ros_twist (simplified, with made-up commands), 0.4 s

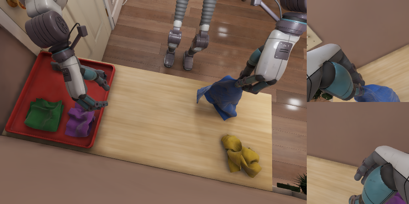R 803 -366 181, -2 53 -85, 100 1 -2, 38, tips 21 29 153, 29 87 155, 6 87 155. L 726 86 281, 8 -8 -99, -100 -1 -8, 0, tips 21 -47 155, 31 -62 155, 10 -61 155. Base. Camera 980 -177 765, -29 -1 -96, -14 99 3

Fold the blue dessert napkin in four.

right_twist: {linear: {x: -0.018, y: 0.075, z: -0.010}, angular: {x: 0.26, y: -0.06, z: 0.02}}
right_gripper: {position: 0.038}
right_thumb: {thumb_x: 0.000, thumb_y: 0.000, thumb_z: 0.000}
right_index: {index_x: 0.000, index_y: 0.000, index_z: 0.000}
right_middle: {middle_x: 0.000, middle_y: 0.000, middle_z: 0.000}
left_twist: {linear: {x: 0.033, y: -0.094, z: 0.052}, angular: {x: -0.06, y: -0.07, z: 0.27}}
left_gripper: {position: 0.000}
left_thumb: {thumb_x: 0.000, thumb_y: 0.000, thumb_z: 0.000}
left_index: {index_x: 0.000, index_y: 0.000, index_z: 0.000}
left_middle: {middle_x: 0.000, middle_y: 0.000, middle_z: 0.000}
cmd_vel: {linear: {x: 0.000, y: 0.000}, angular: {z: 0.000}}
